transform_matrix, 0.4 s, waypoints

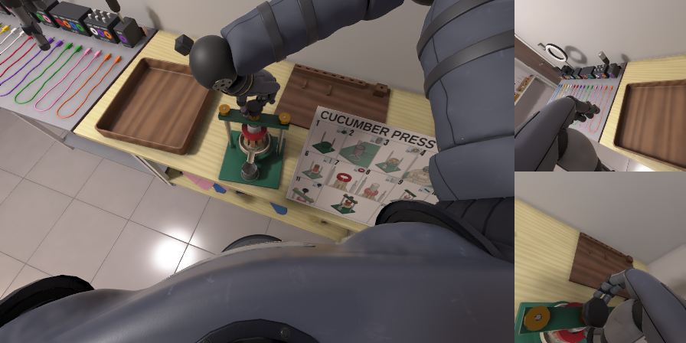R 466 -80 235, 0 0 -100, 62 -79 0, 40, tips 15 18 125, 24 74 126, 6 74 126, -10 43 56, -22 42 50. L 551 269 430, 1 0 -100, -97 -26 -1, 96, tips 15 12 123, 21 -106 124, 4 -106 125, -13 -107 122, -28 -104 102. Base. Head -12 66. Camera 108 -12 654, 40 -8 -91, -21 -98 0
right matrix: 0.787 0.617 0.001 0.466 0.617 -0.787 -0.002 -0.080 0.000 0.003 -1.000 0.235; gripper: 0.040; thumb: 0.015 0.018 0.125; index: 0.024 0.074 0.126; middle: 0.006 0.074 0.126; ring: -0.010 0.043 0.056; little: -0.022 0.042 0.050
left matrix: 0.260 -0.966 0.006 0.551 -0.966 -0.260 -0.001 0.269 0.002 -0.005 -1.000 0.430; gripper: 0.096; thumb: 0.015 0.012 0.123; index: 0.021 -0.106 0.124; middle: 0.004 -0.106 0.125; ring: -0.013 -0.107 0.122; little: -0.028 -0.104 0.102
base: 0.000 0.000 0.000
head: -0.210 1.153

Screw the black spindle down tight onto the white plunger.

right matrix: 0.368 0.930 0.000 0.468 0.930 -0.368 0.000 -0.080 0.001 0.000 -1.000 0.233; gripper: 0.051; thumb: 0.015 0.013 0.125; index: 0.024 0.079 0.126; middle: 0.006 0.080 0.126; ring: -0.010 0.041 0.057; little: -0.021 0.041 0.051
left matrix: 0.260 -0.966 0.005 0.552 -0.966 -0.260 -0.001 0.269 0.002 -0.005 -1.000 0.430
